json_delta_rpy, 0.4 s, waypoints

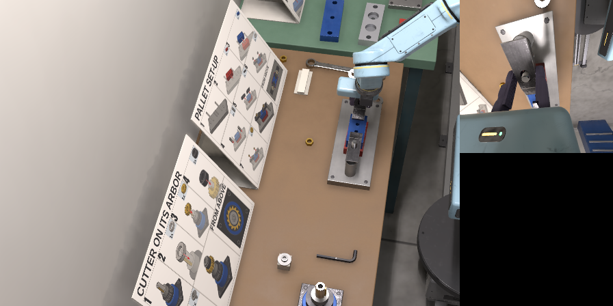R 446 78 100, 0 -19 -98, -100 1 0, 31. Base. Camera 419 1350 1617, 19 -56 -81, -97 -22 -7

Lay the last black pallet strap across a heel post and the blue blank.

{"arm": {"position": {"x": 0.1, "y": -0.1, "z": -8.5}, "rotation": {"roll": 0.0, "pitch": -0.2, "yaw": 0.0}, "grip": 0.01}, "base": {"forward": 0.0, "left": 0.2, "turn_left": 0.0}}
